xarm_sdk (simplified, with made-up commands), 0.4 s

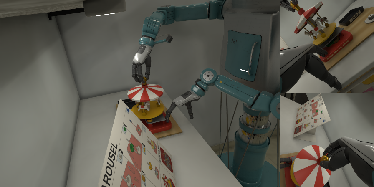R 562 -29 1040, 0 -1 -100, 81 59 0, 19, tips 16 30 124, 24 63 125, 6 64 125. L 429 23 838, 15 0 -99, -99 0 -15, 96, tips 15 12 123, 23 -106 124, 6 -106 126. Base. Camera 700 712 1338, -14 -89 -44, -97 21 -13
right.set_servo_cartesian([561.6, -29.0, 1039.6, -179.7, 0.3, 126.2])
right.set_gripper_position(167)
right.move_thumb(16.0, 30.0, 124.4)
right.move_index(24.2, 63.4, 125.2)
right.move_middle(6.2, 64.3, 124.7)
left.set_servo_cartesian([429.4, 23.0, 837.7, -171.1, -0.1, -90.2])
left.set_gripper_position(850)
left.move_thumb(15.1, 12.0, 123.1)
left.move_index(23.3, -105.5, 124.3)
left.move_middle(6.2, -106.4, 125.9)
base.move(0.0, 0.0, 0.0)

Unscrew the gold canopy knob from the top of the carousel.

right.set_servo_cartesian([563.7, -28.7, 1040.8, -179.9, 0.4, 166.6])
right.set_gripper_position(35)
right.move_thumb(16.2, 41.3, 120.9)
right.move_index(22.8, 57.9, 124.0)
right.move_middle(6.2, 60.1, 123.4)
left.set_servo_cartesian([428.5, 23.1, 834.5, -171.9, 0.0, -90.3])
left.move_index(22.7, -105.7, 124.2)
left.move_middle(7.2, -102.2, 125.9)
base.move(-0.1, -0.1, 0.0)
